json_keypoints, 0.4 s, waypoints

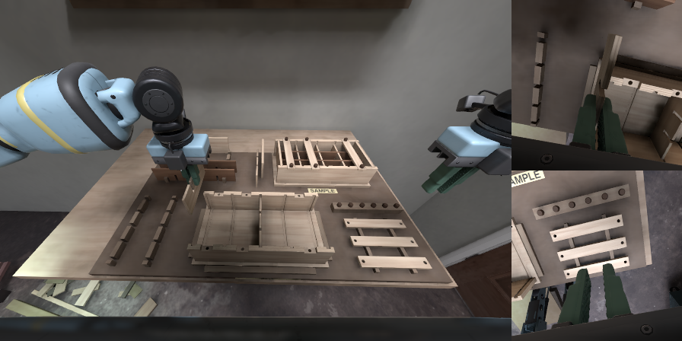R 388 -361 1107, 0 0 -100, -2 -100 0, 16. L 454 157 1051, 1 0 -100, -1 -100 0, 5. Base. Head 0 45. Camera 168 0 1369, 71 0 -71, 0 -100 0
{"right": {"points": [387.7, -361.2, 1227.1, 387.9, -343.3, 1107.1, 387.2, -379.0, 1107.1]}, "left": {"points": [453.7, 156.9, 1171.2, 454.2, 144.3, 1051.2, 454.6, 169.1, 1051.2]}, "base": [0.0, 0.0, 0.000], "head": [0.001, 0.784]}

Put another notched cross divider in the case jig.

{"right": {"points": [387.5, -361.4, 1227.0, 387.8, -343.5, 1107.0, 387.1, -379.2, 1107.0]}, "left": {"points": [388.8, 70.2, 1158.8, 388.9, 59.6, 1038.8, 389.2, 79.6, 1038.7]}, "base": [-0.1, -0.1, 0.000], "head": [0.004, 0.782]}
